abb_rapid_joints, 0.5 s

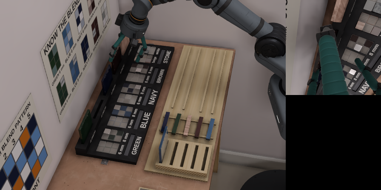R joints 56 -36 47 67 -12 51 11, 690 -316 109, 36 -11 -93, -68 -71 -18, 117. Torso joints 749. Base. Camera 562 1156 1309, 3 -71 -70, -100 2 -6
MoveAbsJ [55.6,-36.1,47.4,66.6,-11.9,51.3,11.4], vmax, fine, tool0;
g_MoveTo 116.7;
Set_torso [748.8];
Set_base [0.0,0.0,0.0];

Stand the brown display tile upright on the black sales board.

MoveAbsJ [56.6,-37.1,48.5,68.1,-10.3,47.9,11.9], vmax, fine, tool0;
g_MoveTo 110.1;
Set_base [0.0,0.1,0.0];
